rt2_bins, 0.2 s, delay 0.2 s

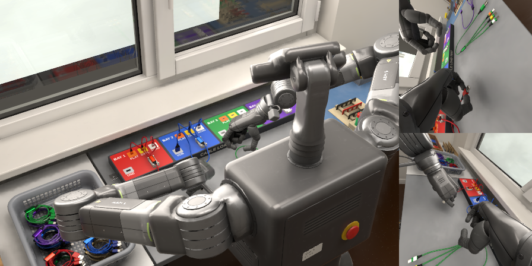R 399 -133 102, -18 17 -97, 68 73 0, 8, tips 17 31 106, 18 64 108, 6 43 74, -10 40 66, -22 39 59. L 404 18 21, 36 14 -92, -37 93 0, 4, tips 18 -33 106, 18 -60 108, 7 -44 65, -10 -41 59, -21 -40 53. Base. Camera -482 551 1160, 64 -39 -67, -52 -85 0

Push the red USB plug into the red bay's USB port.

0 128 128 128 128 128 128 235 128 128 128 128 128 128 128 128 128 128 128 128 128 128 128 107 125 123 128 128 117 255 128 128 128 128 128 128 128 128 128 128 127 127 128 127 127 128 128 128
